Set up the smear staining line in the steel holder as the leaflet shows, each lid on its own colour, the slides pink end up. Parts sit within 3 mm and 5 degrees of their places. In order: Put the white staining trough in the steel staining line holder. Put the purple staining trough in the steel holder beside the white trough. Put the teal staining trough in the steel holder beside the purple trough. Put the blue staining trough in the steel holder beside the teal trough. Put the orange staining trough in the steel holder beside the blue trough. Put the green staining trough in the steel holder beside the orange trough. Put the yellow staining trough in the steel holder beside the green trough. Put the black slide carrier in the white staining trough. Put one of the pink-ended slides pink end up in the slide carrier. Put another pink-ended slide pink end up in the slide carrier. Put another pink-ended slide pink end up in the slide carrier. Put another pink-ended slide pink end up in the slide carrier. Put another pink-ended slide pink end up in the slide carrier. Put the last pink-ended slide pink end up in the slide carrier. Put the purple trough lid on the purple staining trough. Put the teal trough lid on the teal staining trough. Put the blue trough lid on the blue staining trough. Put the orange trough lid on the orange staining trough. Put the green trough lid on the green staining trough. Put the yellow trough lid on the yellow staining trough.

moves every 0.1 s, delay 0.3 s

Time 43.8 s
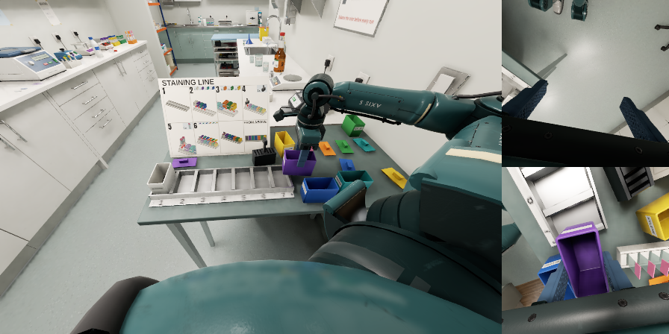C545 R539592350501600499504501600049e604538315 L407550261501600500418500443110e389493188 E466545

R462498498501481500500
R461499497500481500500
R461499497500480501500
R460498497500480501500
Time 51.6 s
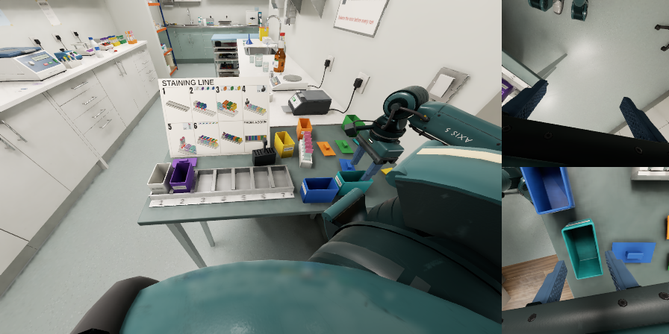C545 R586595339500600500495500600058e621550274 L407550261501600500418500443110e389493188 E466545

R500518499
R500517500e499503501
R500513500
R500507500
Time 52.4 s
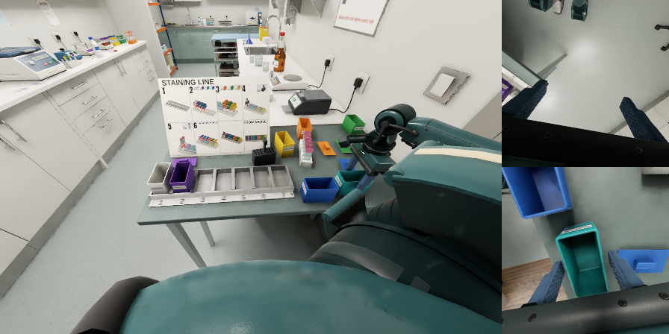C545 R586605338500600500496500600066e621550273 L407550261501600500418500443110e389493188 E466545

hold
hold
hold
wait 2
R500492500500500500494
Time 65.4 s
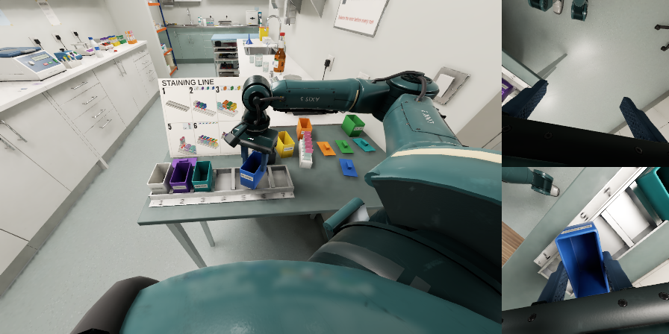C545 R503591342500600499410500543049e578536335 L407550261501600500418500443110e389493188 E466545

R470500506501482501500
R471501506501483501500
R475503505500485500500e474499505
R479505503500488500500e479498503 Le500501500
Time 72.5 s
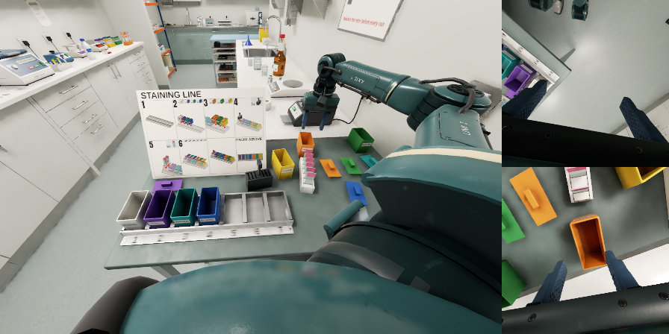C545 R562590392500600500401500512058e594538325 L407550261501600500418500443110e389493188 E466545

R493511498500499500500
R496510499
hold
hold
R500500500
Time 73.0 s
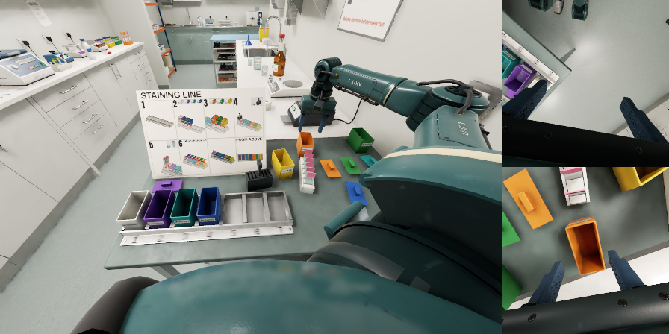C545 R560593392500600500401500511066e594539325 L407550261501600500418500443110e389493188 E466545

hold
R500501500
R500507499
R499515499499500500500
R499520499
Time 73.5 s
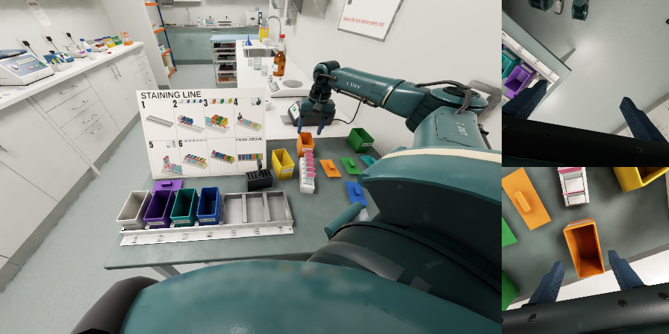C545 R560594392500600500401500511066e594539325 L407550261501600500418500443110e389493188 E466545

R499520500
R500517500
R500514500
R500508500
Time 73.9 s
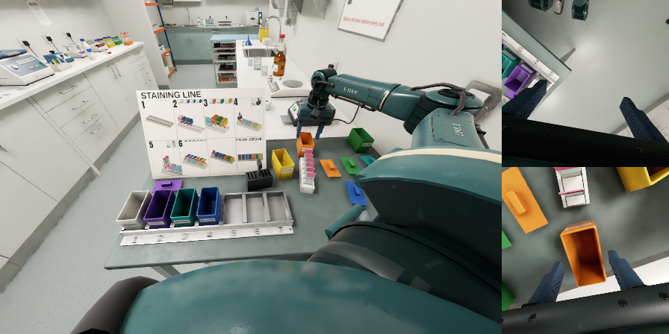C545 R560600391500600499401500511066e593540326 L407550261501600500418500443110e389493188 E466545

hold
hold
R500500500500500500478
hold
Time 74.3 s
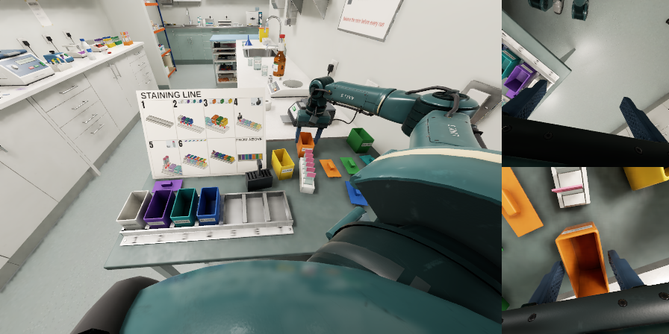C545 R560605391500600499401500511066e593541326 L407550261501600500418500443110e389493188 E466545

R500500500
hold
hold
hold
R500497500
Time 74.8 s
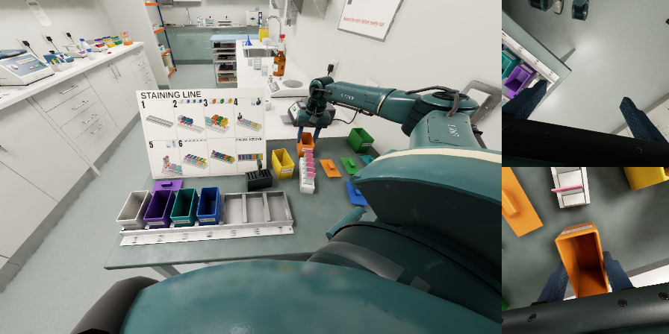C545 R560605391500600499401500511050e593541326 L407550261501600500418500443110e389493188 E466545

R500485500
R500470500
R501456500
R499448498
R493451487500499500500
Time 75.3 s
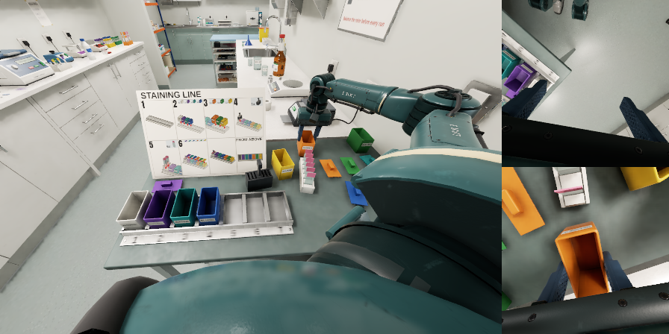C545 R560601391500600499401500511049e593541326 L407550261501600500418500443110e389493188 E466545

R487461475
R480479463500498500500
R476495455499498500500
R473505450499497500500
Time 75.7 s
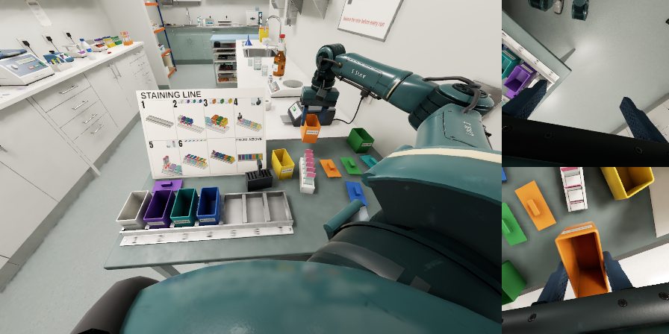C545 R558582388500600500401500510049e594538325 L407550261501600500418500443110e389493188 E466545

R472507449499497501500
R473508450499497501500
R472508449
R472508450499498501500
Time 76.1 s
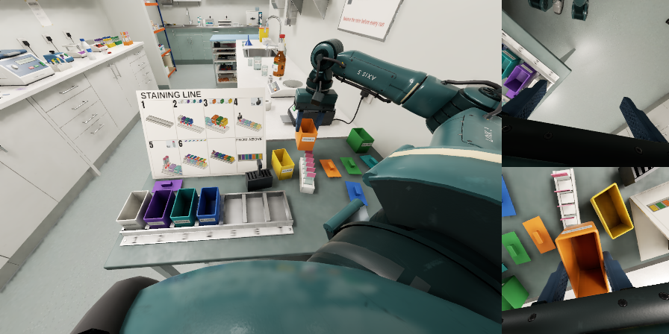C545 R548579370501600501400501507049e600538320 L407550261501600500418500443110e389493188 E466545

R471508450499497501500
R469509451499497500500
R467508453499497500500e487497513 Le500500500
R465508455499497500500
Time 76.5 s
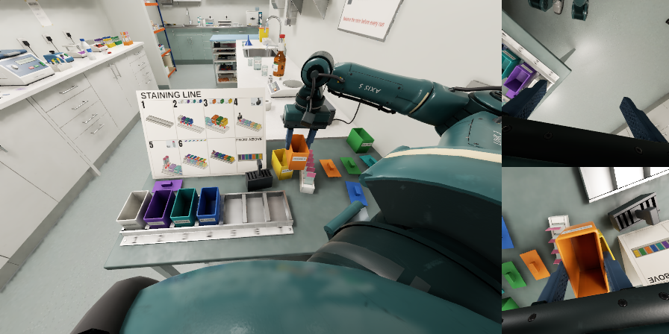C545 R536582349500600501400500503049e603538317 L407550261501600500418500443110e389493188 E466545

R462507458499497501500
R457508462
R453507468499498501500
R450507477499497500500e444496532
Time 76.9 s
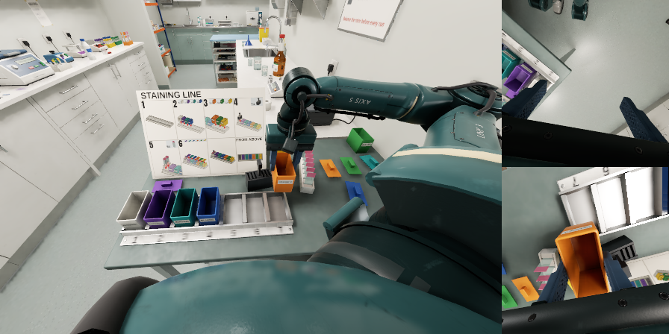C545 R522585331500600501400500499049e598537322 L407550261501600500418500443110e389493189 E466545

R450507486
R455508492500498500500
R464510494
R477512496500499501500
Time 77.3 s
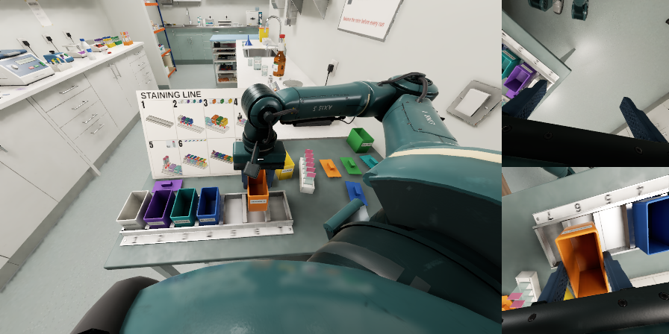C545 R503588319500600500400500496049e578537335 L407550261500600500418500443110e389493188 E466545

R487513498
R495509499
hold
hold
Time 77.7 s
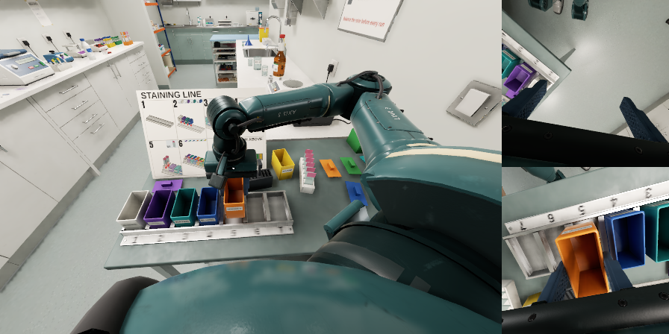C545 R490593317500600500400500494049e561538341 L407550261501600500418500443110e389493188 E466545

R500500500
hold
R498503500
R497506500500500499500
R498510500
R499512500
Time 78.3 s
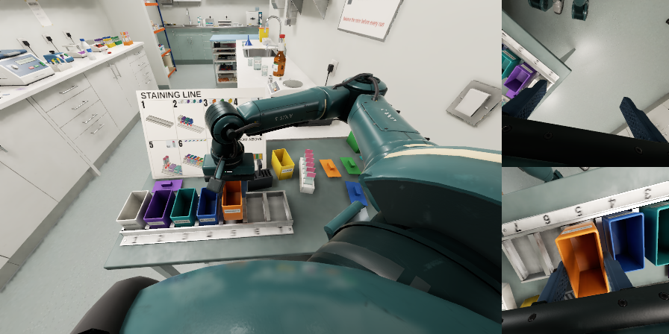C545 R489594317500600500400500494049e560539341 L407550261501600500418500443110e389493188 E466545

R500513500
R500513500
R500513500
R500511500
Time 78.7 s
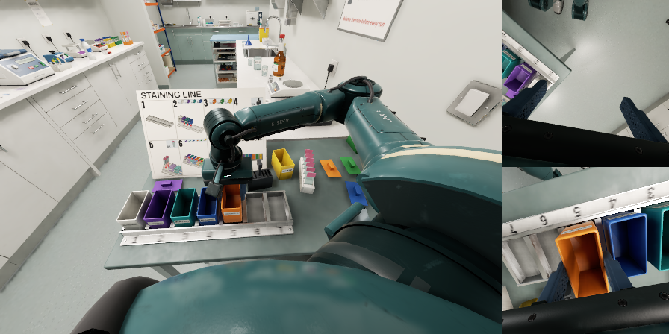C545 R488598317501600500400501494049e558541342 L407550261501600500418500443110e389493188 E466545

R500506500
R500502500
hold
hold
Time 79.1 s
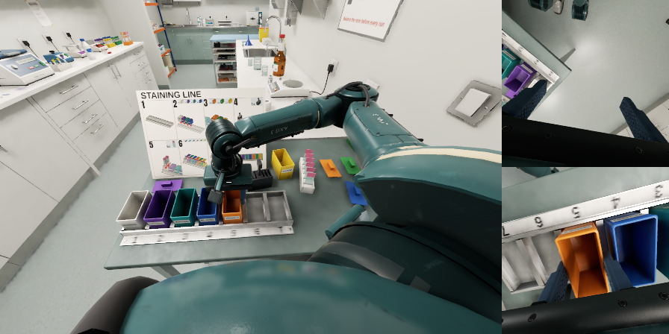C545 R488603317501600500400501494049e558543342 L407550261501600500418500443110e389493188 E466545

R500500500499500500510
R500500500499500500508
hold
hold
R500492500
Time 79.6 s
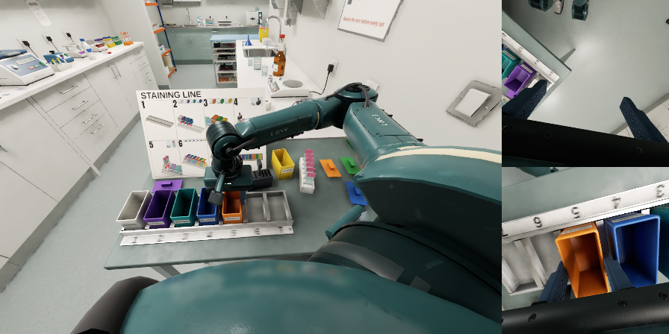C545 R488604317500600500400500494050e558543342 L407550261501600500418500443110e389493188 E466545

R501477501
R512470506501503499500
R531475515501509496500
R546484523501515495500
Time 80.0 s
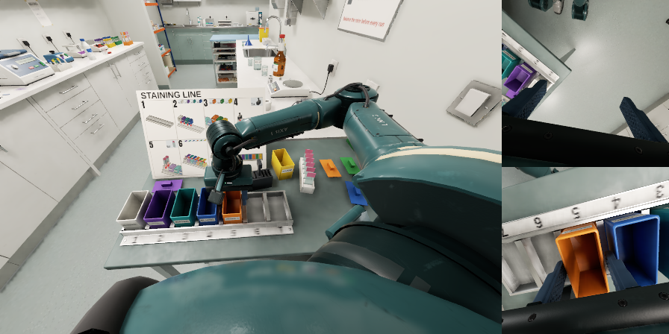C545 R488603317500600499400500494057e558543342 L407550261501600500418500443110e389493188 E466545

R553493526501517495500
R555498527501517494500e549497478
R555500527501517494500e545498475
R554499527502517494500e543499473
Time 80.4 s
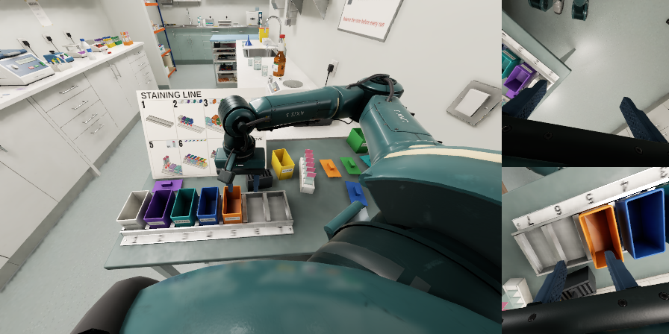C545 R499593323504600500400504506057e569539339 L407550261501600500418500443110e389493188 E466545

R554500527503516494500e538502473
R553499528503517494500e534502473
R553499529504517494500
R553499529504517494500
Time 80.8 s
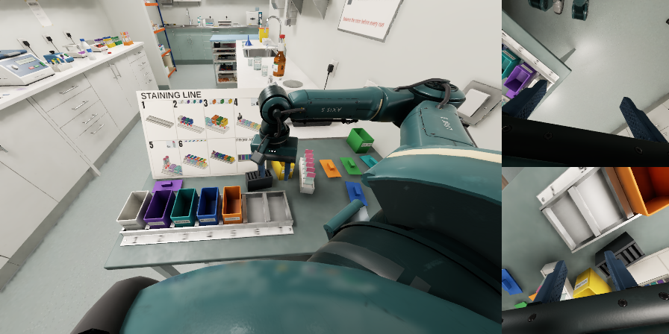C545 R522592333512599500405511530057e590538329 L407550261501600500418500443110e389493188 E466545

R552500530504516494500
R552500532504516494500
R551499534505516494500
R550499534506517494500
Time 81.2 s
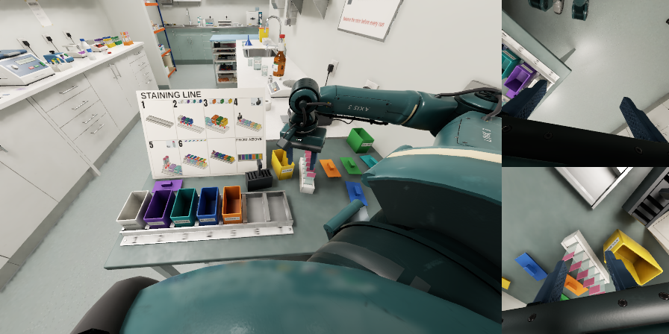C545 R544592345520598501416517552057e602539317 L407550261501600500418500443110e389493188 E466545

R549499534506517494500
R548499536506516494500
R548499538506516494500
R547499538507516494500
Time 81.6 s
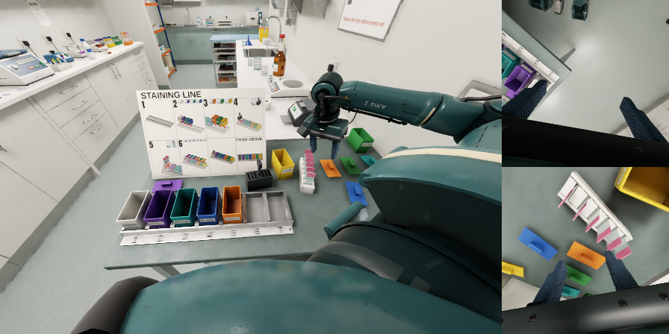C545 R566591358528596501433519572057e608539310 L407550261501600500418500443110e389493188 E466545

R545499539508515495500
R545499540508515495500
R544499540508515494500
R543499540508515494500
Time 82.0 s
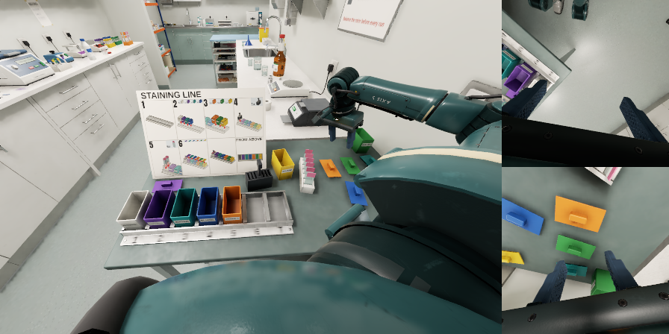C545 R586591372536593501453517587057e608539310 L407550261501600500418500443110e389493188 E466545

R542499539508514495500e481499521 Le500500500
R540500536508513495500
R534501532508511495500
R525506524506508496500
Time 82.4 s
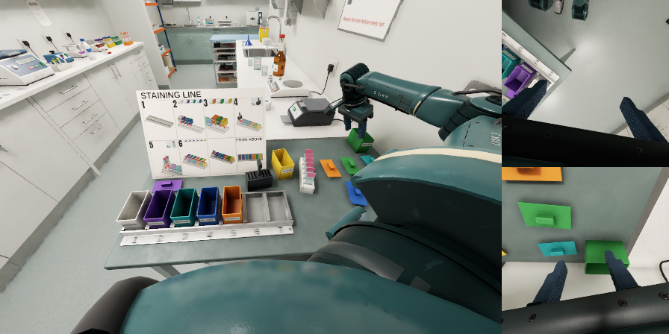C545 R605591388543590501475511596057e603540316 L407550261501600500418500443110e389493188 E466545

R516509517504505497500
R507509510503502498500
R501505505
R500501502501500500500
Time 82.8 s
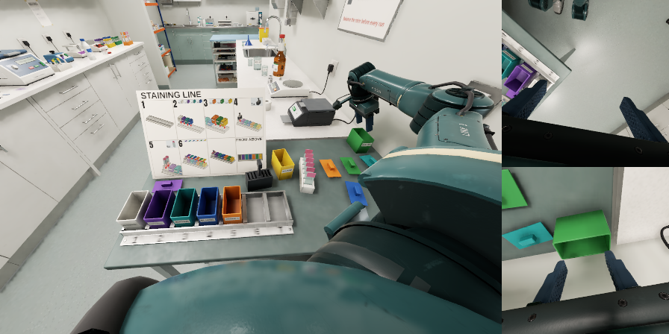C545 R620592400549587501492503600057e594540325 L407550261501600500418500443110e389493188 E466545

hold
R499500501
R498500501500500500540
R499500500500500500540
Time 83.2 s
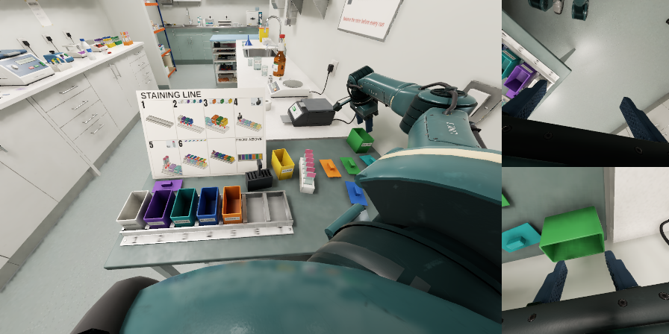C545 R622594403550586502494501600057e592540327 L407550261501600500418500443110e389493188 E466545

R500500500500500500540
R500500500500500500539
hold
hold
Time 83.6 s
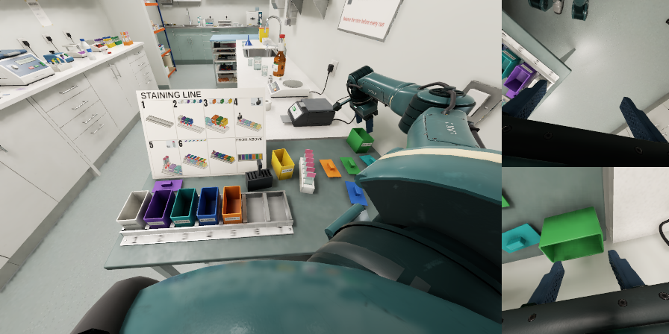C545 R622594403550587502494501600071e592540327 L407550261501600500418500443110e389493188 E466545

hold
hold
R501504496
R502509490500501500500
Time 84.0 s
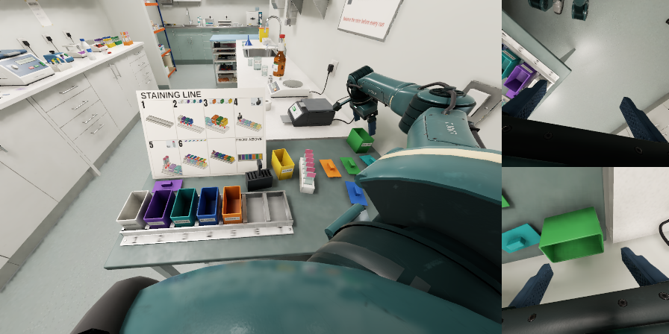C545 R622594403550587502494501600107e592540327 L407550261501600500418500443110e389493188 E466545

R503515488
R502519493
R500520498
R500518500
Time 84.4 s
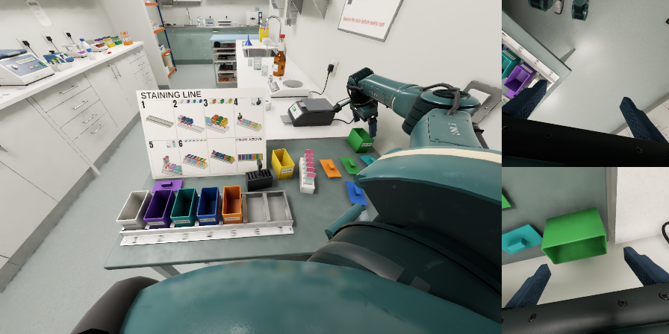C545 R622596401550586502495500600110e594541325 L407550261501600500418500443110e389493188 E466545

R500512500
R500505500
hold
hold
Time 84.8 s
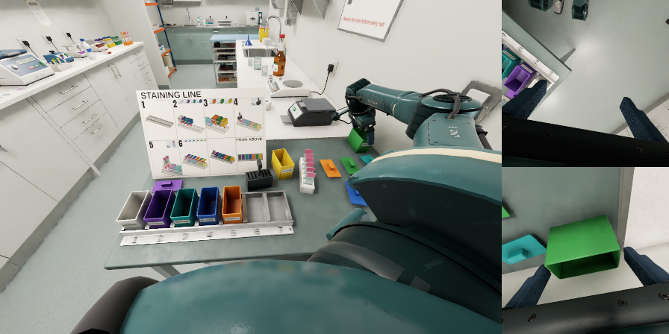C545 R622603399550586502495501600110e595542325 L407550261501600500418500443110e389493188 E466545

R500500500500500500479
hold
hold
hold
hold
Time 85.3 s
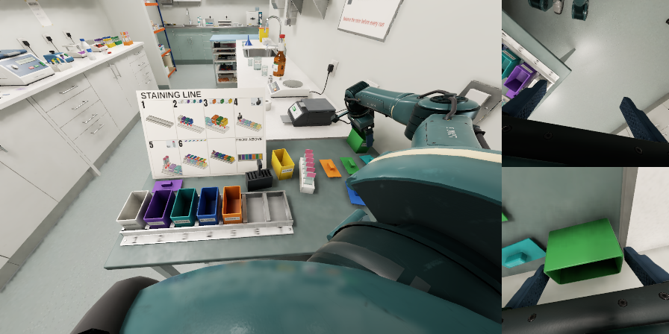C545 R622605399550586502495500600108e594543325 L407550261501600500418500443110e389493188 E466545

hold
R499492500
R498478499
R489468493
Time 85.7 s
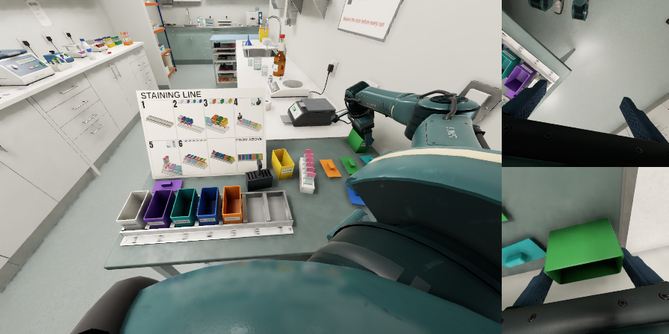C545 R622605399550586502495500600094e594543325 L407550261501600500418500443110e389493188 E466545

R476465483
R464472474
R458482469
R454488467
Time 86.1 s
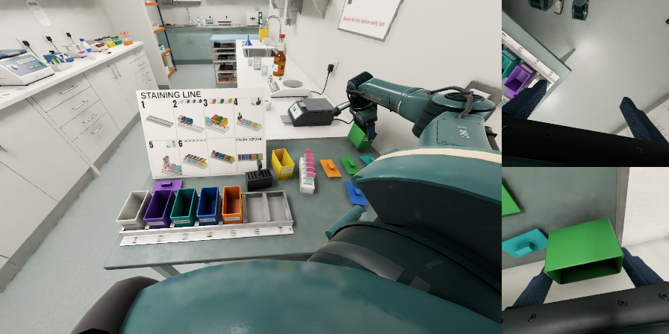C545 R619595397550587502495500600094e596541323 L407550261501600500418500443110e389493188 E466545

R453491467
R453491467
R453491467
R452491466
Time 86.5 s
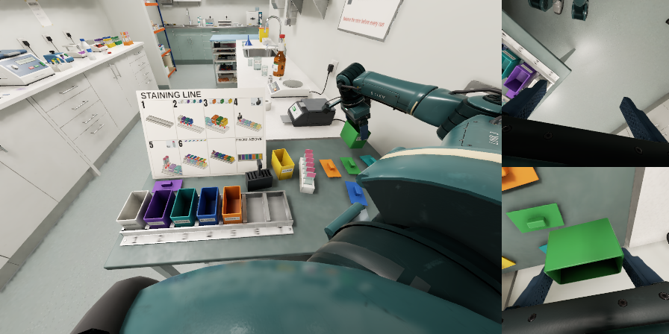C545 R601588385551586503495500600094e603539316 L407550261501600500418500443110e389493189 E466545

R452492466
R460493472
R474495482e494493506 Le500500499
R485497489e495491504
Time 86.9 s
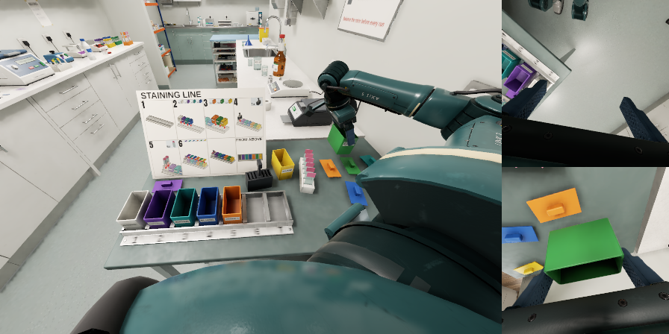C545 R582584372551586503495499600094e604539315 L407550261501600500418500443110e389493189 E466545

R488497491e497489503 Le501499500
R489497492e496490502
R490497493e497493502
R489498492499500500500e496493503
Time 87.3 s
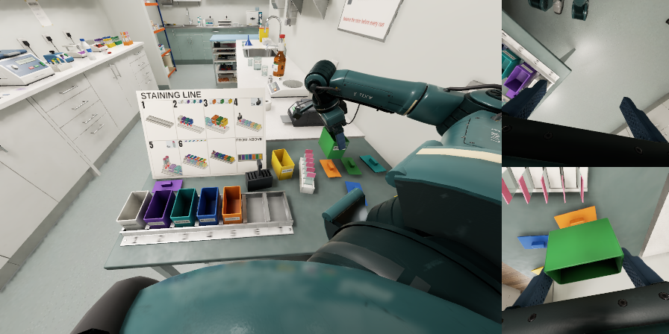C545 R572582365550586502495500600094e603538317 L407550261501600500418500443110e389493188 E466545

R489498492e496495504
R488497491e495494504
R477495483e491486507
R463492474e485480512
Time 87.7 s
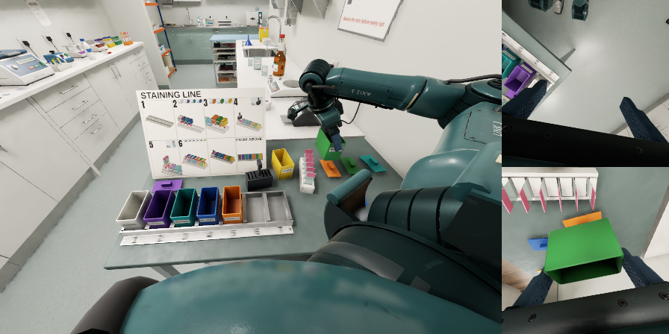C545 R567581362550586502495501600094e601534318 L407550261501600500418500443110e389493188 E466545

R454490468
R453491467
R453491467
R452491467
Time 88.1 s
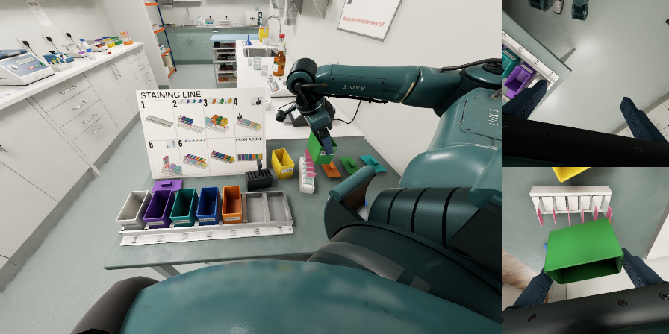C545 R556579354550586502495500600094e597529321 L407550261501600500418500443110e389493188 E466545

R452491467e459472516
R452491466
R453491467
R453492467
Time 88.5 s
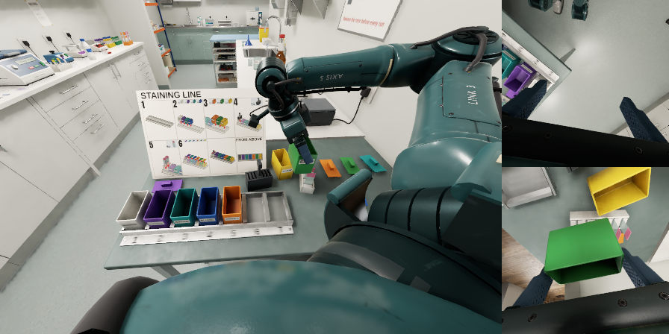C545 R536575340551586503495500600094e584519329 L407550261500600500418500443110e389493188 E466545

R452497467e447482507
R454505468e446487504
R466523477e456500506
R482540487e471514508
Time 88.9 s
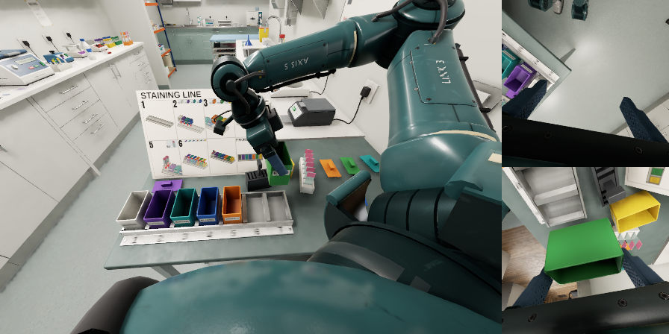C545 R517571327551586503494500600094e565509334 L407550261500600500418500443110e389493188 E466545

R494545495e483520509
R498541499e488520508
R499531500e493515506
R499522500e493511503
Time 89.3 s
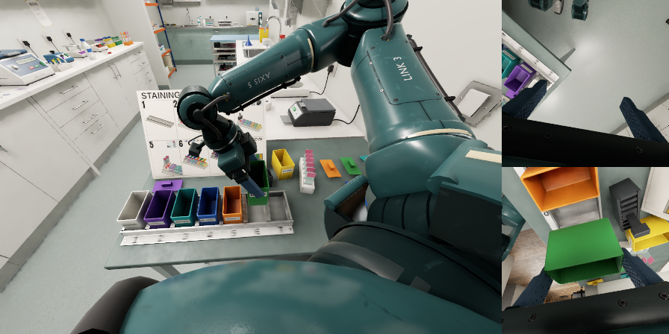C545 R506582319551586503495500600094e547508337 L407550261501600500418500443110e389492188 E466545

R500512500
hold
hold
hold
